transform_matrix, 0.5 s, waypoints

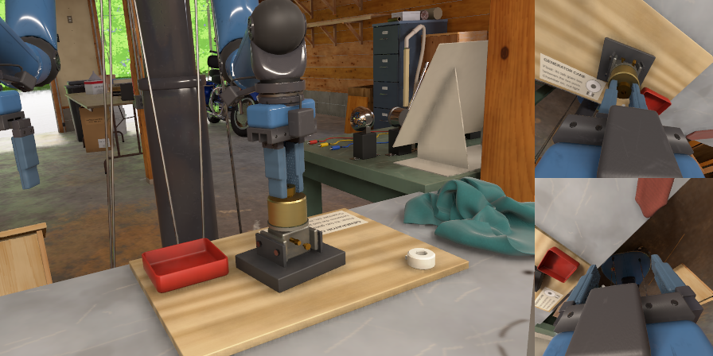R 545 -59 181, 0 0 -100, 0 -100 0, 94. L 481 349 141, 0 0 -100, 79 -62 0, 25. Base. Camera 1142 410 334, -96 -13 -26, -11 99 -6
right matrix: 1.000 0.000 0.000 0.545 0.000 -1.000 0.000 -0.059 0.000 0.000 -1.000 0.181; gripper: 0.094
left matrix: 0.615 0.788 0.000 0.481 0.788 -0.615 0.002 0.349 0.001 -0.002 -1.000 0.141; gripper: 0.025
base: 0.000 0.000 0.000

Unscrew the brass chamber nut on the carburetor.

left matrix: -0.413 0.911 0.002 0.482 0.911 0.413 0.002 0.349 0.000 0.003 -1.000 0.141; gripper: 0.016
